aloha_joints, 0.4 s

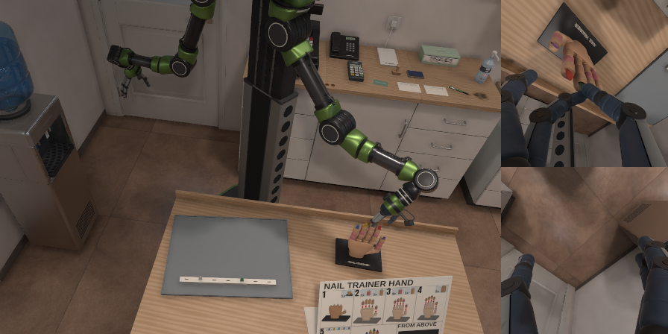R joints 59 12 79 -36 -111 -66, 248 -611 969, 0 0 -100, 100 0 0, 126, tips 0 -75 146, 12 74 147, -12 74 147. L joints 95 39 54 47 -113 85, 116 768 1084, 10 -19 -98, 96 -23 15, 24, tips 0 6 144, 12 -66 147, -12 -4 144. Torso joints 840. Base. Camera 1062 1015 2182, -52 -48 -71, -72 69 6
[1.664, 0.673, 0.949, 0.812, -1.968, 1.486, 0.19, 0.000, 0.006, 0.144, 0.012, -0.066, 0.147, -0.012, -0.004, 0.144, 1.023, 0.209, 1.382, -0.627, -1.929, -1.147, 1.00, 0.000, -0.075, 0.146, 0.012, 0.074, 0.147, -0.012, 0.074, 0.147, 0.840, 0.000, 0.000, 0.000]

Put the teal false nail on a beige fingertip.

[1.664, 0.673, 0.949, 0.811, -1.968, 1.486, 0.21, 0.000, 0.007, 0.145, 0.012, -0.066, 0.146, -0.012, -0.008, 0.144, 1.023, 0.209, 1.382, -0.627, -1.929, -1.147, 1.00, 0.000, -0.075, 0.146, 0.012, 0.074, 0.147, -0.012, 0.074, 0.147, 0.840, 0.000, 0.000, 0.000]
